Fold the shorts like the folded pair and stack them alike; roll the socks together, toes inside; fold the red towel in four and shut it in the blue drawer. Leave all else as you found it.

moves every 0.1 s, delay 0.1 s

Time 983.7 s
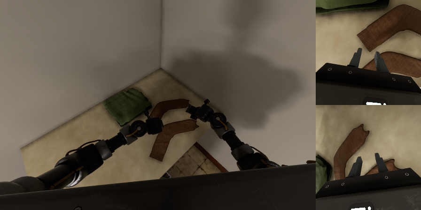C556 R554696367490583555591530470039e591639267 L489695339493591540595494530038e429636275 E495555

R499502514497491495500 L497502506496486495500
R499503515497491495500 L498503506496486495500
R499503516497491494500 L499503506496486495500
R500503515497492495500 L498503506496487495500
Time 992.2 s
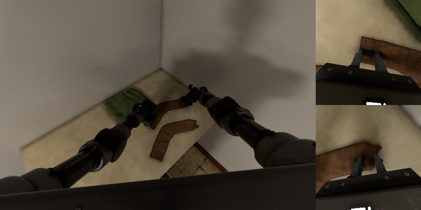C556 R551709395494593538599500515033e563612314 L486710350500600500544500590033e453625287 E495555

L499503500500500500493
hold
hold
L500502500500500500497
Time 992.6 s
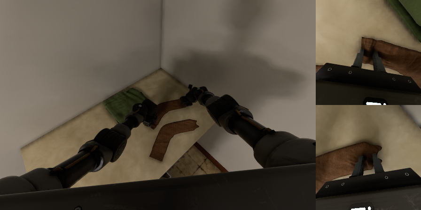C556 R551709395494593537599500515026e562611315 L486710350500600500544500590026e453625288 E495555

hold
hold
R501502499500500500493 L499502500500500500495
hold
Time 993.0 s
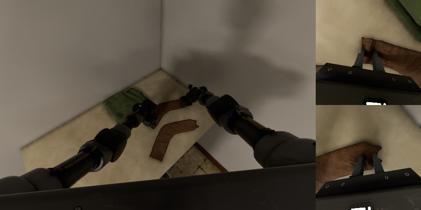C556 R551709395494593537599500515026e562611315 L487710350500600500545500590019e453625288 E495555

hold
hold
R501503499500500500493 L499502500500500500493
hold
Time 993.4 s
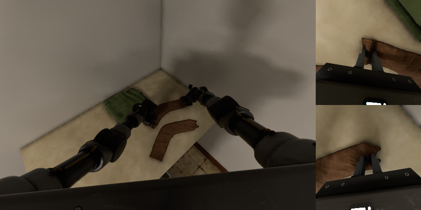C556 R551709395494592538599501515012e563612315 L486710350500600500545500590012e453626287 E495555

hold
R501503499499500499494 L500503501500500501494
R501503499499500499494 L499503500500500501494
R500503499499500500495 L499502500
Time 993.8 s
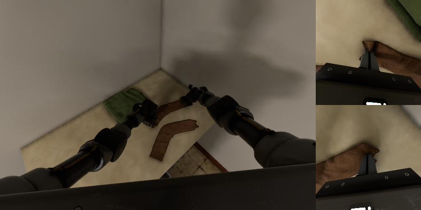C556 R551709395494593537599500516003e563611315 L487710350500600500545500589004e453625288 E495555

hold
R501503498500501500500
hold
hold
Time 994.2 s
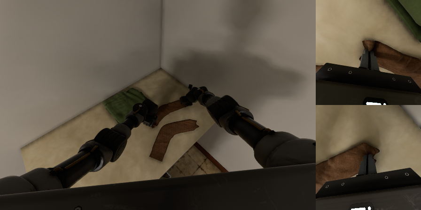C556 R551709395494592538599500515002e563611315 L487710350500600500545500589004e453625288 E495555

hold
hold
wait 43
R499495498500500500500 L499494500503499500500
R497488497 L500486500506499500500
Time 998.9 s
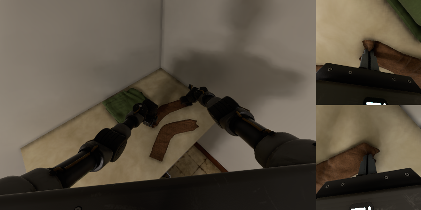C556 R551708395494592538599500515002e566614313 L487709350500600501544499590004e452627286 E495555

R495482495501499500500 L501481499508500500500
R494479494502500500500 L501479498509500500500
R494479494502500500500 L500479498509500500500
R494479494502500500500 L500478498509500500500
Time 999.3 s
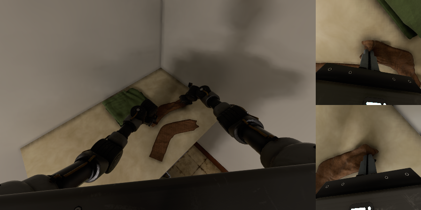C556 R548701393494592539599500515002e574618308 L487702350500599512544489589004e448632279 E495555

R493478493502499501500 L500477497510500500500
R493475492502499501500 L499475494511499500500
R493471491502499501500 L498472490511499500500
R492469488502499500500 L496470487512499500500
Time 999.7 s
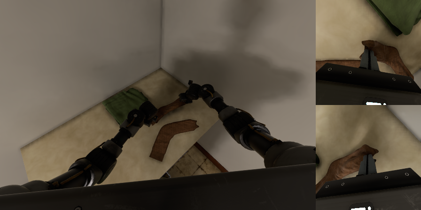C556 R545690389493590542599500516002e581623301 L486690347500596528543474586004e439639270 E495555

R491471487502498500500 L495471485512499499500
R489475486502498500500 L494474483512499499500
R489481485502498501500 L494481481512499500500
R489489482502499501500 L494488478511498500500
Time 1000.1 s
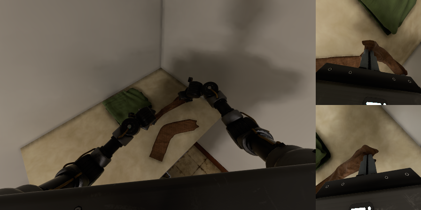C556 R542680384492589545598500518002e583625298 L485680341501590543542461582004e430641266 E495555

R489496477502499500500 L493496474
R489501472501498500500 L493501470500499499500
R492504470500497500500 L495504468
R496504471 L498505469498499500500
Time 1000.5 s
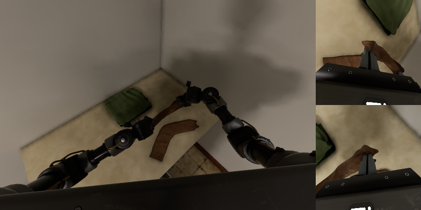C556 R537679373490588546598500520002e585631289 L482679328501587549540455580004e414639265 E495555

R501506476499499500500 L502506475498499500500
R506508481498499500500 L507507481497500499500
R509509485497499499500 L510509484497500498500
R511511485497499499500 L512511485497501498500
